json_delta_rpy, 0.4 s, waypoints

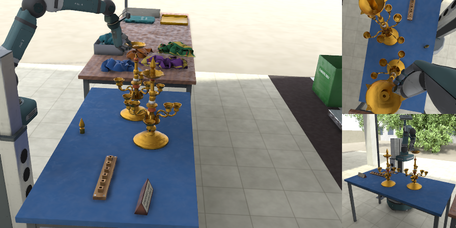R 518 -451 410, 71 -47 -52, -50 19 -85, 0, tips 15 40 124, 21 54 124, 4 52 125. Base. Camera -1385 -850 931, 90 8 -42, 11 -99 4

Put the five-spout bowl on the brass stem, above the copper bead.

{"arm": {"position": {"x": 1.4, "y": -0.7, "z": -17.4}, "rotation": {"roll": -0.4, "pitch": -0.1, "yaw": -0.1}, "thumb": {"thumb_x": -0.6, "thumb_y": 13.9, "thumb_z": -5.1}, "index": {"index_x": -0.7, "index_y": -6.7, "index_z": -2.7}, "middle": {"middle_x": 0.4, "middle_y": -5.2, "middle_z": -2.5}}, "base": {"forward": 0.6, "left": 0.0, "turn_left": 0.0}}
